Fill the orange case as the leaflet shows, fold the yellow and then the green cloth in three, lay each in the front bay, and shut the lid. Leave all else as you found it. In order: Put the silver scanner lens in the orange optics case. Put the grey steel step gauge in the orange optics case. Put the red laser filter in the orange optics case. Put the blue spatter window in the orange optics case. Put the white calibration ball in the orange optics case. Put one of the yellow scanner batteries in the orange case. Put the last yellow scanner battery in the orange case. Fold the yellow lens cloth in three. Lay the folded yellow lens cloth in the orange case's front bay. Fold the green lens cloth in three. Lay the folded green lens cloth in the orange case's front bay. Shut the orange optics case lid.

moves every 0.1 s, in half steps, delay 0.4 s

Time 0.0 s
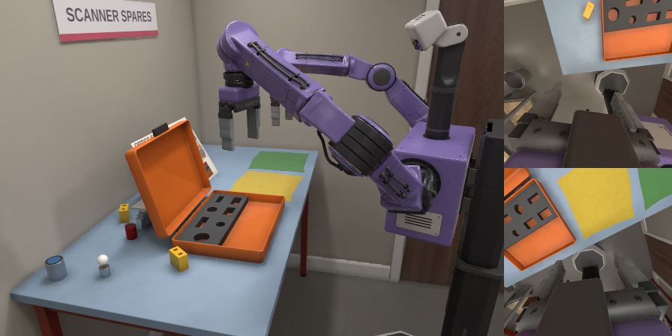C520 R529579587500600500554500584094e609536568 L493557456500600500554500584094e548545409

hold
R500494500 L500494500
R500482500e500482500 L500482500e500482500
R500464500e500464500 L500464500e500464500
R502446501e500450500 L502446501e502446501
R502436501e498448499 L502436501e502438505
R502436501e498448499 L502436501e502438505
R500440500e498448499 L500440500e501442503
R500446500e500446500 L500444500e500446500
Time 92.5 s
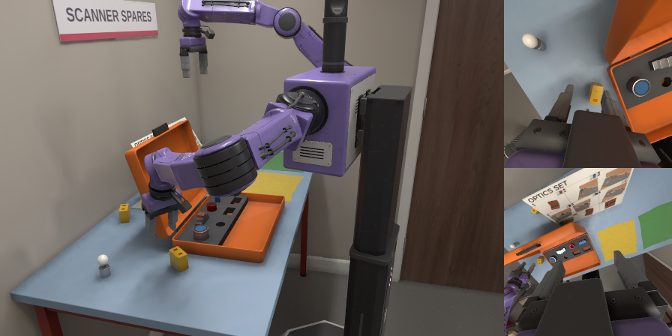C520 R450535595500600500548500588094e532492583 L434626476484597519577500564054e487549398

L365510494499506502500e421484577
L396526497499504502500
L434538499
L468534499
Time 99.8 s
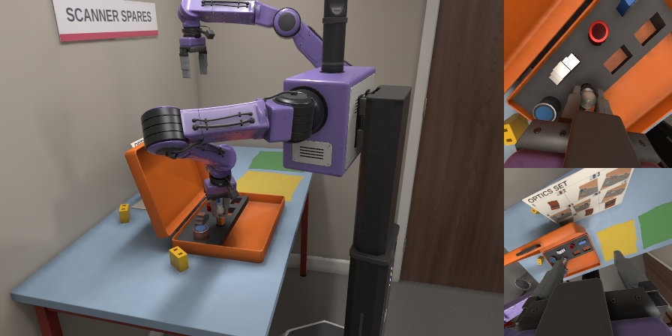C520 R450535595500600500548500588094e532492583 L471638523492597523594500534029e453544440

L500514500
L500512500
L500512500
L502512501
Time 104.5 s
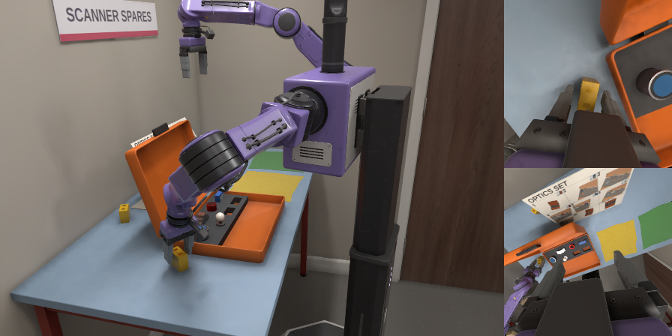C520 R449535595500600500548500588094e532492583 L444647476484597519576500565054e481548402

hold
L500500500500500500483
hold
hold
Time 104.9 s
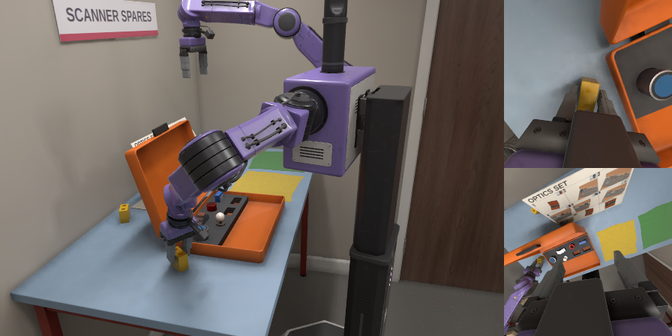C520 R450535595500600500548500588094e532492583 L444648476484597519576500565040e481548402

hold
hold
L500500500500500500490
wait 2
L500472500
L500442500
L502406505
L506388513500502500500
L516396532498512499500
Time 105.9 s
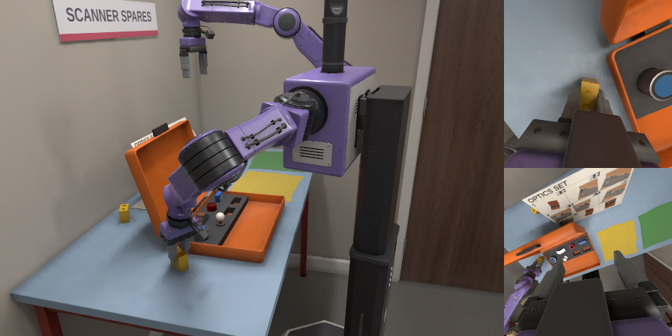C520 R450535595500600500548500588094e532492583 L444648476484597519576500565029e481548402

L523418552498522499500
L533448577496534499500
L540472597496542499500
L549486608496548499500
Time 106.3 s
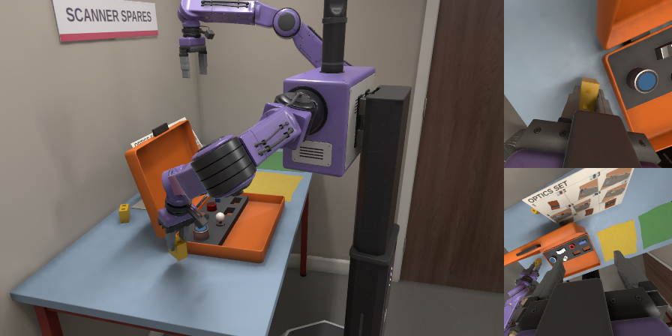C520 R449535595500600500548500588094e532492583 L444636477484597519576500565029e488549398

L551492614498550499500
L553494614499550497500e406462601
L555496615499548497500
L558496618501544498500
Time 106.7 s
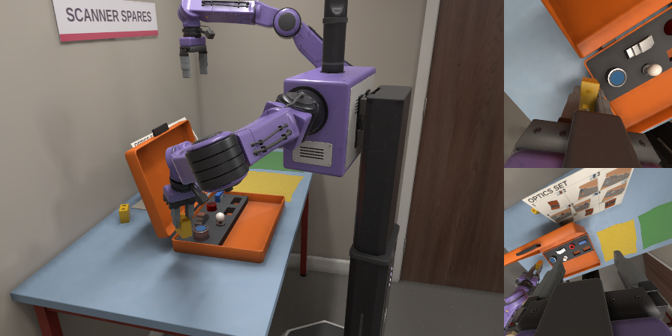C520 R450535595500600500548500588094e532492583 L448625488488597519586500552029e482546402

L558498623503538499500
L561498626503534499500e441484632
L562500629504532500500e453494636
L564500631504530500500e464500640
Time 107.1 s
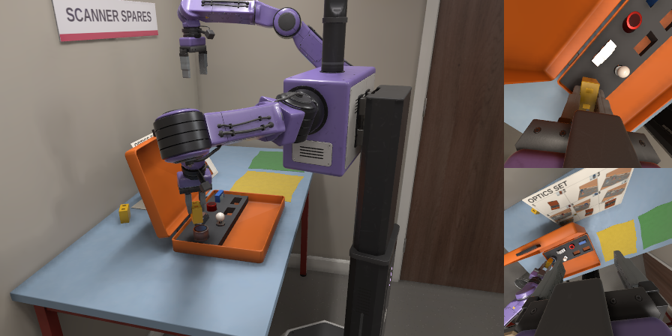C520 R450535595500600500548500588094e532492583 L456624506494598520597500526029e465539417

L564502631504530500500e475502640
L564502629504530500500e487508641
L564502629504530500500e498512636
L563506627504530500500e507520629
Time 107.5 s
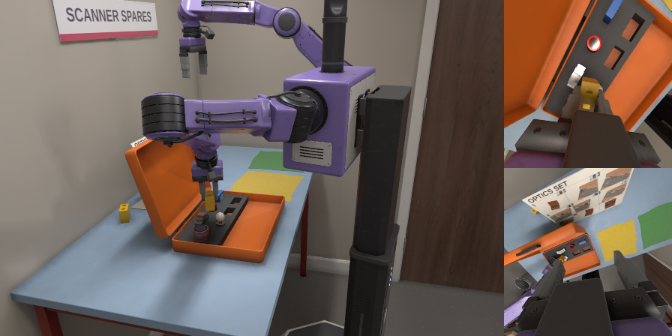C520 R449535595500600500548500588094e532492583 L465624526499598521600500506029e454536439

L560512619504530500500e515526619
Re500502500 L545532594504522500500e515536596
L531552565504514500500e514542570
L515562534e510544540
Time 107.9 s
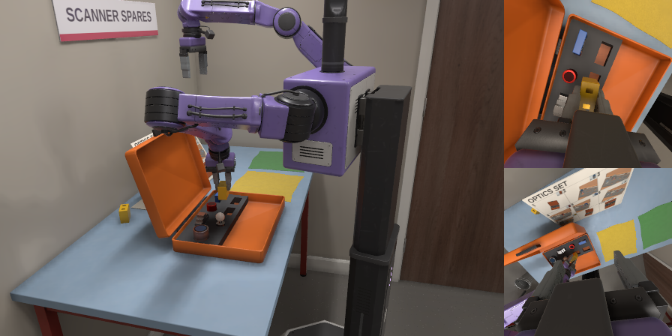C520 R450535595500600500548500588094e532492583 L473625545502598522600500490029e450537462

L506562513e507542522
L501544503
hold
hold
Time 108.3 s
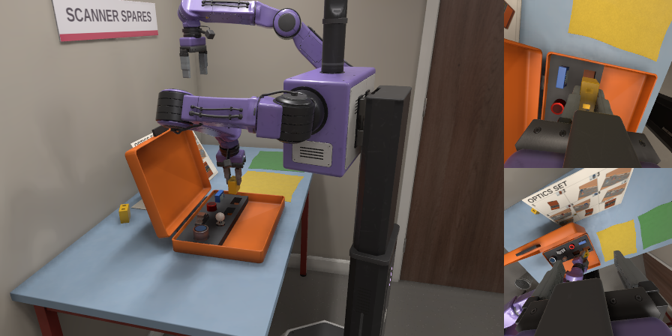C520 R450535595500600500548500588094e532493583 L483629564506597523597500475029e452542480

hold
hold
hold
L498500499
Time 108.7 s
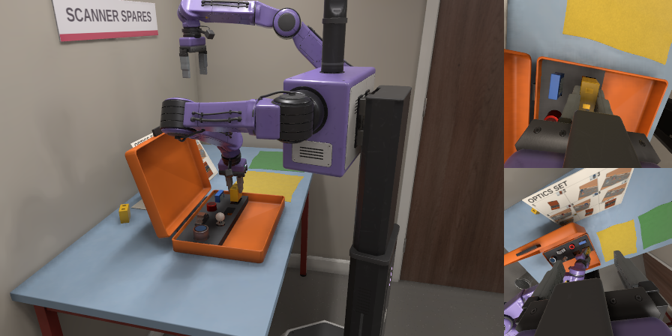C520 R449535595500600500548500588094e532493583 L483637566506597524596500474029e453547483

L498504499
L499508497
L499510497
L499512497
L500512500
L500514500
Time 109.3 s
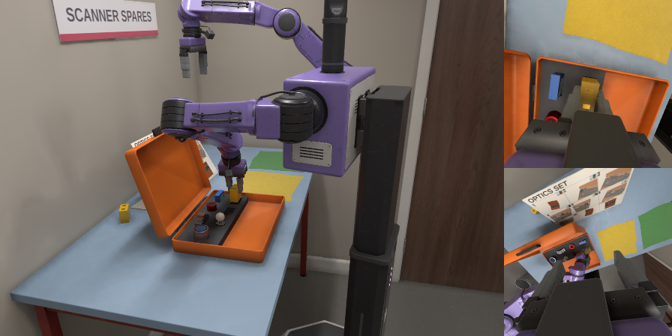C520 R450535595500600500548500588094e532493583 L483638566506597524597500474029e453547483

L500514500
L500514500
L500514500
L500514500
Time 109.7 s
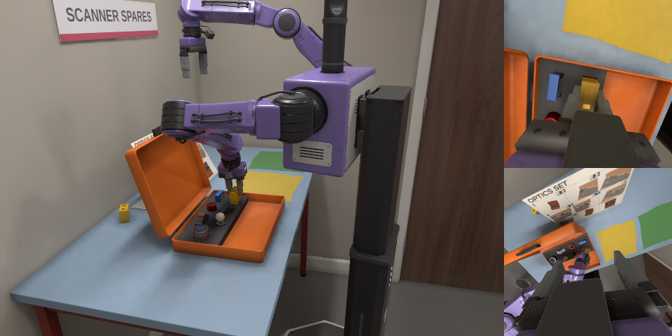C520 R450535595500600500548500588094e532493583 L483640565506597524597500474029e453548483

L500514500
L500514500
L500514500
L500510500
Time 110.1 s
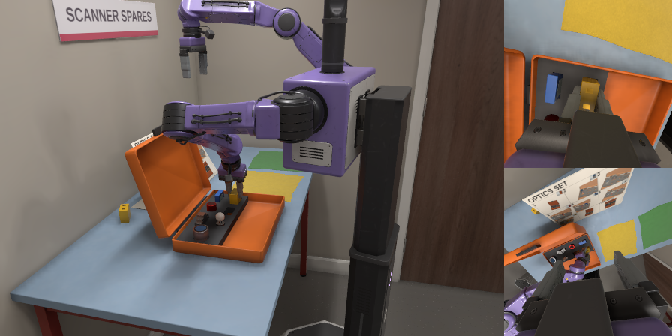C520 R450535595500600500548500588094e532493583 L483642566506597524597500474029e454549483

L501506498
hold
hold
L500502500498500499510
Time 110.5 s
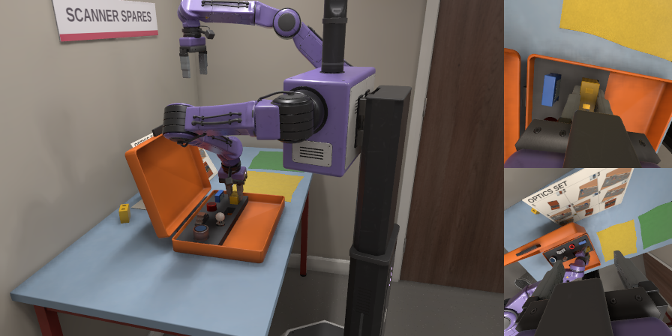C520 R450535595500600500548500588094e532493583 L483645566506597524596500474029e454551484

L500502500498500499509
hold
hold
hold
hold
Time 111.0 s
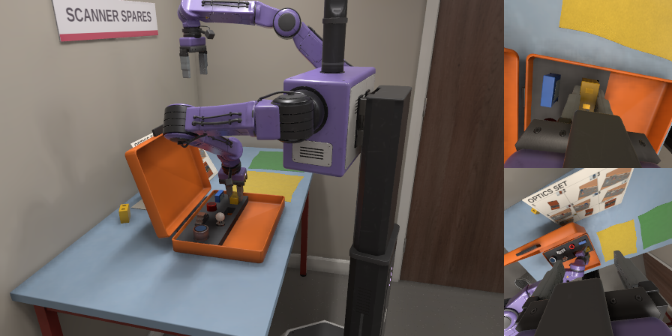C520 R450535595500600500548500588094e532493583 L483646566506597524597500474039e454551484

L500496500
L500472500e497490492
L499444497e492474482
L492412486500498500500
L486398469500496500503
L469416435497490501500e483438427
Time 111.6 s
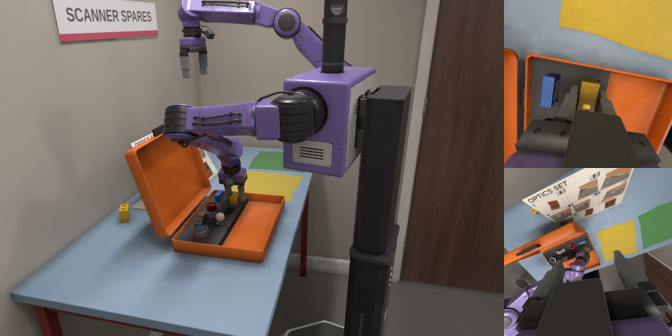C520 R450535595500600500548500588094e532493583 L483646566506597523597500474038e454551484

L457446405496484500500e481454397
L444472382496482500500e487470382
L441486373496480500504e494482369
L438492370494480500500
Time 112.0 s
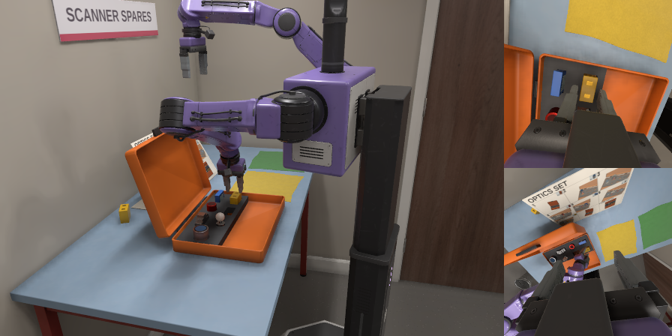C520 R450535595500600500548500588094e532492583 L482634564506597523597500475041e452544480

L438496370494480500500
L440496370494480500500
L440496370494480500504e535502362
L438496370494478500500e547508360
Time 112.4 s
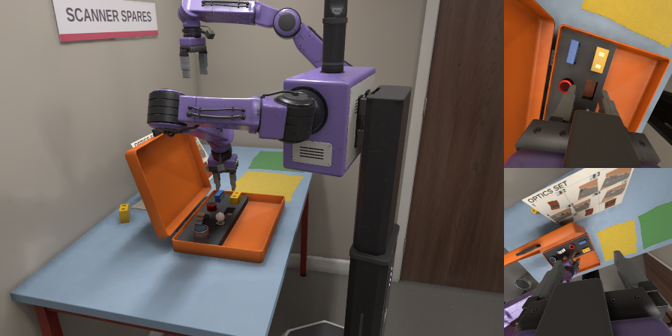C520 R450535595500600500548500588094e532493583 L474627547503597522599500484045e450538462

L438498370494478500500e557516366
L438498370494480500500e569520370
L438500370494480500500
L438500370494480500500
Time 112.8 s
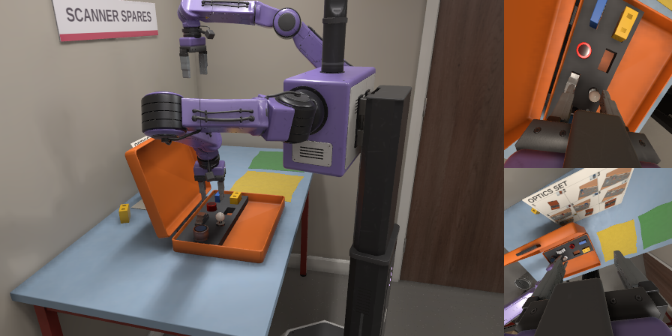C520 R450535595500600500548500588094e532492583 L464626526501598520600500495049e454536440

L438500370496480499503
L438502370496480499500
L438502370496480499500
L439502368494480500500
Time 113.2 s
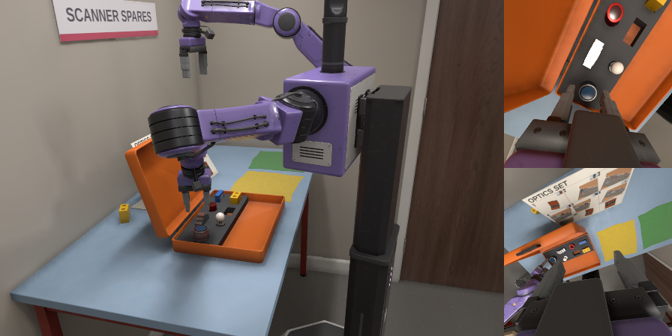C520 R450535595500600500548500588094e532492583 L455625505499598518600500506049e465540418

L438502370494480500500
L438502370494480500500
L436502369494478498500
L437502367496478499500
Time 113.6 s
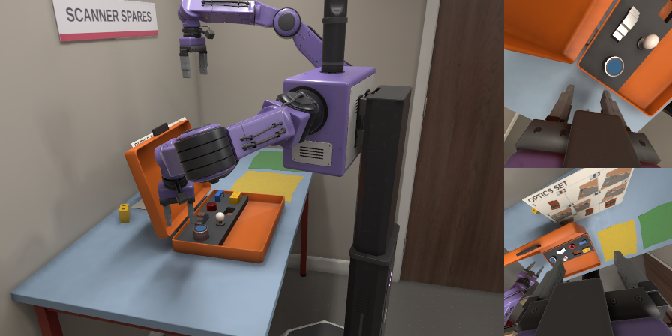C520 R450535595500600500548500588094e532492583 L446625486498599516599500516052e480545403

L437502367496480499500
L438502370496480500500
L441500375494480500500
L449500393496484500500
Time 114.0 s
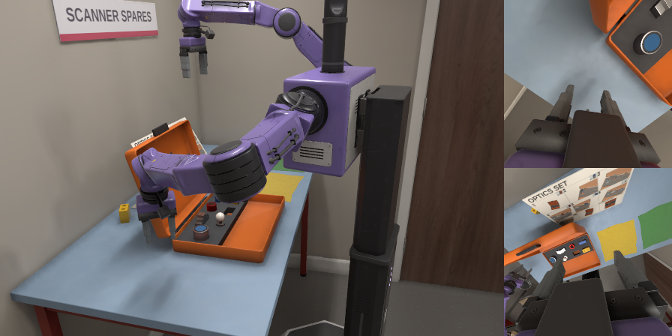C520 R450535595500600500548500588094e532492583 L436625465496599514596500527052e493551396

L461500417496488499500
L475500448498492499500
L488500474
hold
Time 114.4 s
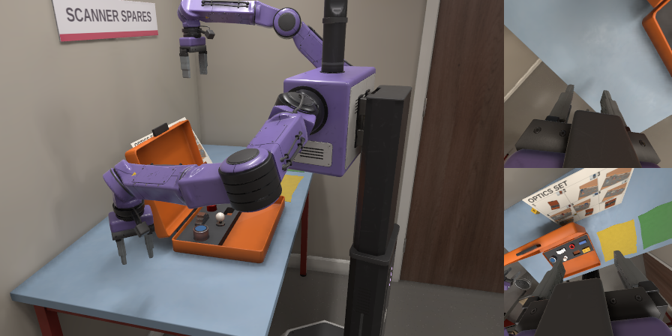C520 R450535595500600500548500588094e532492583 L425625442496599511592500539052e498554394

hold
hold
B501500499
L500500500 B508500489
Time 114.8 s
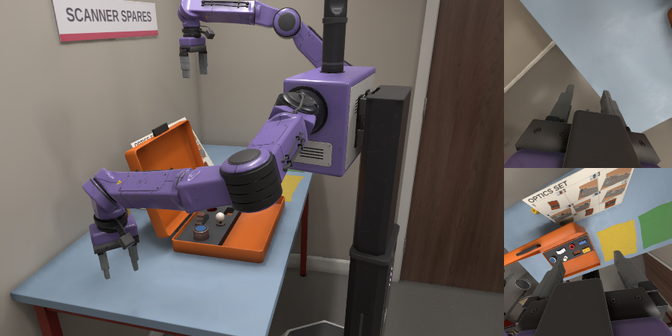C520 R449535595500600500548500588094e532492583 L420625431496599510590499544052e498554394

B521499472
R495504507 L495500507 B534499454
R490508515 L491502514 B542498444
R492508516 B546497439
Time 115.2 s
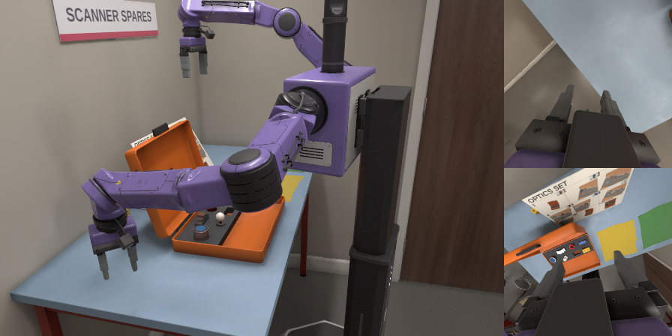C520 R450535595500600500548500588094e532492583 L420625431495599510590500544052e498554394

R501502509 B543498442
B534498456
B521499473
R509492486
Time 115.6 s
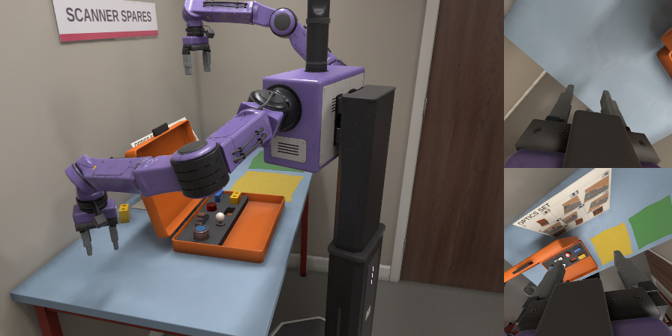C520 R450534614500600501557500582094e530492593 L401625454496599511594500534052e475554409

R504494484 L505498487
hold
hold
hold
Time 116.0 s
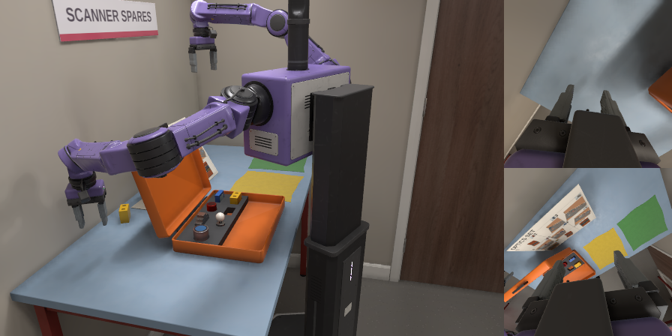C520 R453535640500600499569500573094e530492606 L382626488498600510598500520052e449553431

hold
R501500503
hold
hold
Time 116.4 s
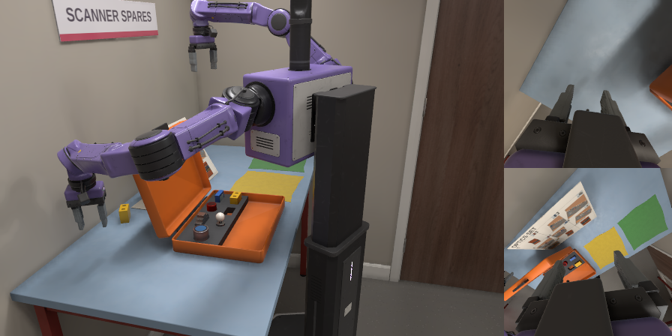C520 R453535637500600500568500573094e529492605 L383626485498599511598500521052e449554431

L500500500
hold
hold
hold
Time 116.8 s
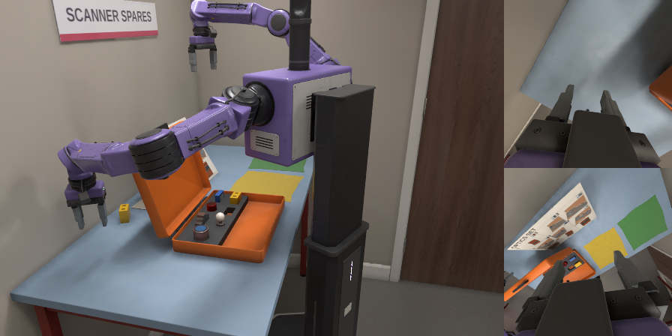C520 R453535638500600500568500573094e529492605 L383625486498599510598500521052e449554431

L498502523
L492506550
L485510584
L482514609500502500500
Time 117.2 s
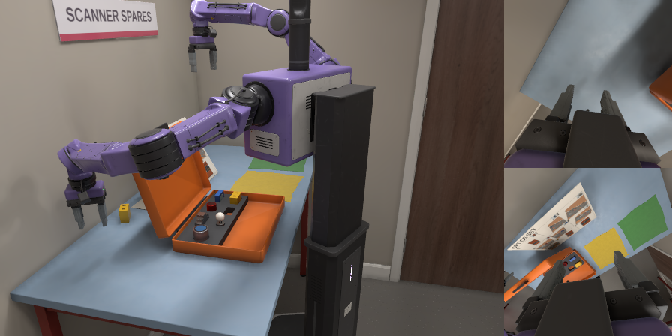C520 R453535638500600500568500573094e529492605 L383625486498599510598500521052e449554431

L483516624
L487516630499502502500
L493516630
L501516633
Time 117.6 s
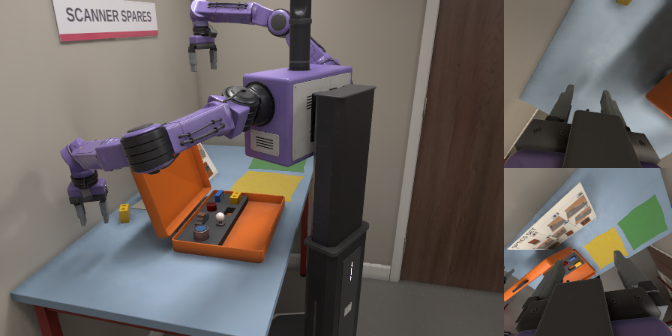C520 R453535638500600500568500573094e529492605 L381627495498599510598500521052e444551434

L510518632
L516518632
L521520630
L523520624e469496604
